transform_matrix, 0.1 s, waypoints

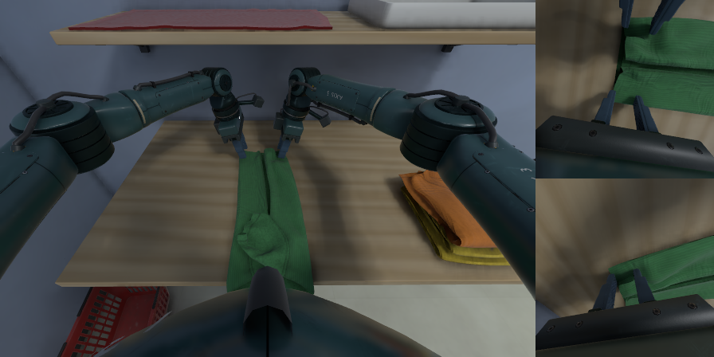R 623 -43 812, 4 21 -98, -100 -1 -4, 31. L 620 76 813, 4 -22 -98, -100 1 -4, 32. Base. Head 0 45. Camera 111 0 1200, 71 0 -71, 0 -100 0
right matrix: 0.015 -0.999 0.037 0.623 -0.978 -0.007 0.210 -0.043 -0.210 -0.039 -0.977 0.812; gripper: 0.031
left matrix: -0.016 -0.999 0.038 0.620 -0.976 0.007 -0.217 0.076 0.217 -0.041 -0.975 0.813; gripper: 0.032
base: 0.000 0.000 0.000
head: 0.000 0.786

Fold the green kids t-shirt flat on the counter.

right matrix: 0.016 -0.999 0.044 0.623 -0.978 -0.006 0.210 -0.043 -0.209 -0.047 -0.977 0.808
left matrix: -0.018 -0.999 0.048 0.620 -0.976 0.007 -0.218 0.076 0.217 -0.051 -0.975 0.809
head: 0.001 0.781
